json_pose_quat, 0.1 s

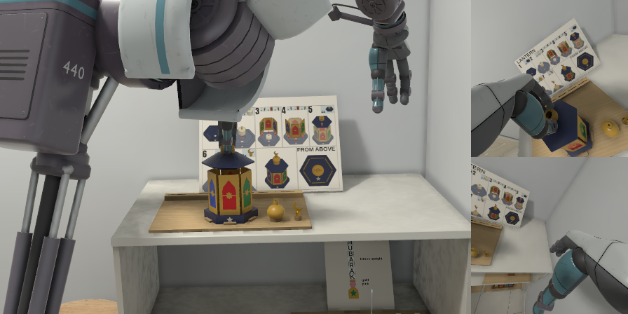R 663 -259 327, 0 0 -100, 100 0 0, 119, tips 21 -14 152, 30 130 154, 6 130 154. L 699 157 200, 4 2 -100, -89 -46 -4, 26, tips 21 -33 153, 30 -80 154, 6 -79 155. Base. Camera -665 -644 513, 85 49 -21, 49 -87 -4
{"right": {"position": [0.663, -0.259, 0.327], "rotation": [0.000, 0.707, 0.707, 0.000], "gripper": 0.119, "thumb": [0.021, -0.014, 0.152], "index": [0.030, 0.130, 0.154], "middle": [0.006, 0.130, 0.154]}, "left": {"position": [0.699, 0.157, 0.200], "rotation": [0.017, -0.853, 0.521, -0.011], "gripper": 0.026, "thumb": [0.021, -0.033, 0.153], "index": [0.030, -0.080, 0.154], "middle": [0.006, -0.079, 0.155]}, "base": [0.000, 0.000, 0.000]}

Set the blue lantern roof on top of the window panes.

{"right": {"position": [0.664, -0.258, 0.328], "middle": [0.006, 0.130, 0.155]}, "left": {"position": [0.699, 0.155, 0.197], "rotation": [0.017, -0.855, 0.518, -0.012], "gripper": 0.011, "thumb": [0.022, -0.047, 0.150], "index": [0.029, -0.072, 0.153], "middle": [0.006, -0.073, 0.152]}}
